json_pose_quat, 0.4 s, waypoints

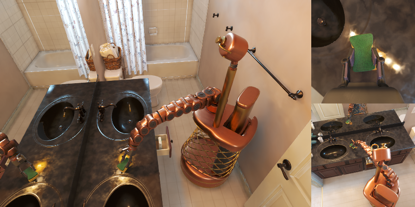R 298 843 244, 3 59 -81, 99 -10 -3, 44. Camera -331 1222 1445, 48 -56 -67, -77 -64 -2
{"arm": {"position": [0.298, 0.843, 0.244], "rotation": [0.221, -0.708, -0.635, -0.219], "gripper": 0.044}}

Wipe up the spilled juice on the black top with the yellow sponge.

{"arm": {"position": [0.298, 0.842, 0.233], "rotation": [0.220, -0.708, -0.634, -0.220], "gripper": 0.043}}
